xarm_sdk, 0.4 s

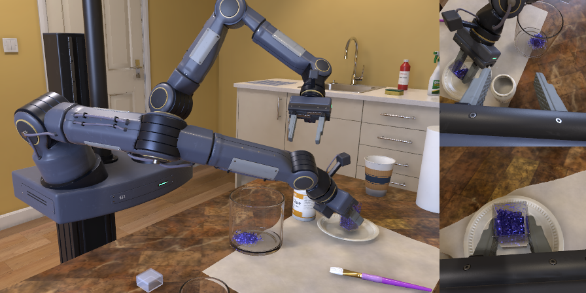R 653 267 41, 29 70 -65, 93 -37 0, 36. L 503 275 218, 24 -67 -70, -94 -34 0, 59. Camera 978 -616 457, -63 73 -26, 76 66 1
right.set_servo_cartesian([652.7, 266.6, 41.3, 179.6, -49.2, 68.4])
right.set_gripper_position(275)
left.set_servo_cartesian([503.4, 275.5, 217.9, -179.7, -45.3, -70.5])
left.set_gripper_position(459)

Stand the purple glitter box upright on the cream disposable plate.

right.set_servo_cartesian([652.7, 266.6, 34.5, 179.6, -49.2, 68.5])
right.set_gripper_position(255)
left.set_servo_cartesian([503.3, 275.4, 218.0, -179.7, -45.3, -70.5])
